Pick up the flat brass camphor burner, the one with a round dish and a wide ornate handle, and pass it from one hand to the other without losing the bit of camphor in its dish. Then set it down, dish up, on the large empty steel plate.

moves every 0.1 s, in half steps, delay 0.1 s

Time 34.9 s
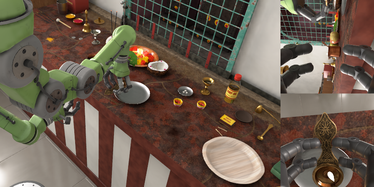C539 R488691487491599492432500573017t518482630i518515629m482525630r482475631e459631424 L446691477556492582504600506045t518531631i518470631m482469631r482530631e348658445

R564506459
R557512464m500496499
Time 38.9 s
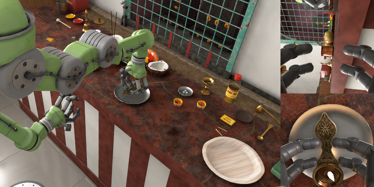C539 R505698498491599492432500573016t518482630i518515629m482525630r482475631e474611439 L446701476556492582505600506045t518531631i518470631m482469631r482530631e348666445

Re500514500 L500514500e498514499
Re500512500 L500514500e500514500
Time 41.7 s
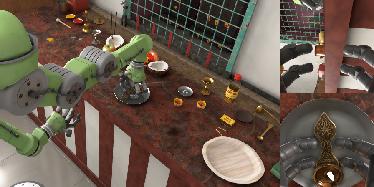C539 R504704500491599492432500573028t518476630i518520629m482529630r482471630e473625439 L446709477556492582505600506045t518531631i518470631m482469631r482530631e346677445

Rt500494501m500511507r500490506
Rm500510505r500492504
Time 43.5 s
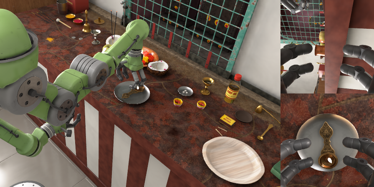C539 R500685495495600496432500574046t518468631i518531630m482533632r482468631e467629432 L446709477556492582505600506045t518531631i518470631m482469631r482530631e347677445

R460448462506500494500
R464460467505500496500
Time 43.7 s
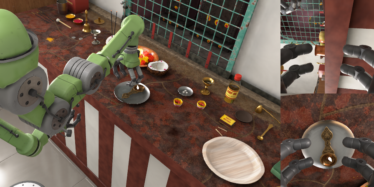C539 R496679492498600498432500574046t518468631i518531630m482532631r482468631e464628427 L446709477556492582505600506045t518531631i518470631m482469631r482530631e347677445

R473474475502500497500
R485488486
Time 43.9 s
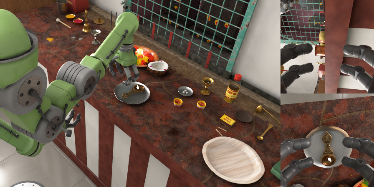C539 R493675489499600501432499574046t518468631i518531630m482532630r482468631e460629422 L446709476556492582505600506045t518531631i518470631m482469631r482530631e346677445

R496496495498500499500
hold
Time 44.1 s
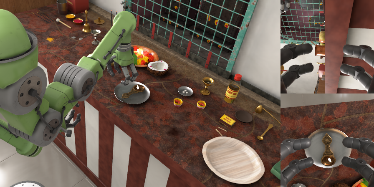C539 R492674487500600500432500574046t518468631i518531630m482532630r482468631e459630420 L446709476556492582505600506045t518531631i518470631m482469631r482530631e347677445

R498498499
hold
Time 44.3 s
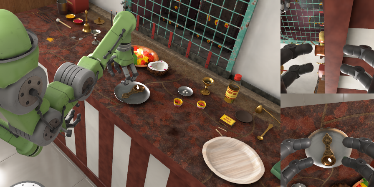C539 R492674488500600500432500573046t518468631i518531630m482532630r482468631e458629420 L446709477556492582505600506045t518531631i518470631m482469631r482530631e347677445

hold
hold
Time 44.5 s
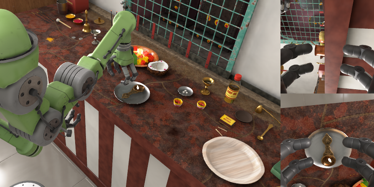C539 R492674488500600500432500573046t518468631i518531630m482532630r482468631e458629420 L446709477556492582505600506045t518531631i518470631m482469631r482530631e347677445

hold
hold
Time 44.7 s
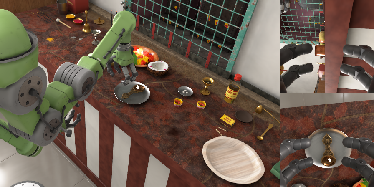C539 R492674488500600500432500573046t518468631i518531630m482532630r482468631e458629420 L446709477556492582505600506045t518531631i518470631m482469631r482530631e347677445

hold
hold
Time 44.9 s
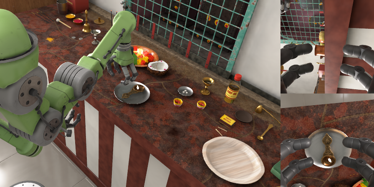C539 R492674488500600500432500573046t518468631i518531630m482532630r482468631e458629420 L446709477556492582505600506045t518531631i518470631m482469631r482530631e347677445

hold
hold
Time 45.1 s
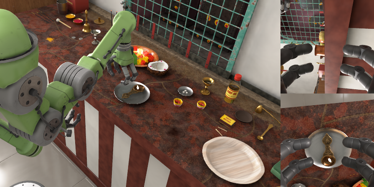C539 R492674488500600500432500573046t518468631i518531630m482532630r482468631e458629420 L446709477556492582505600506045t518531631i518470631m482469631r482530631e347677445

hold
hold
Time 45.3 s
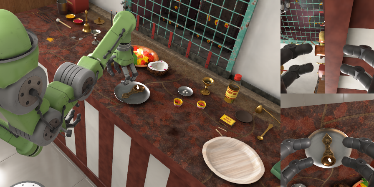C539 R492674488500600500432500573046t518468631i518531630m482532630r482468631e458629420 L446709477556492582505600506045t518531631i518470631m482469631r482530631e347677445

hold
hold
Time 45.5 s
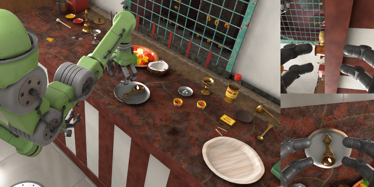C539 R492674488500600500432500573046t518468631i518531630m482532630r482468631e458629420 L446709477556492582505600506045t518531631i518470631m482469631r482530631e347677445

done
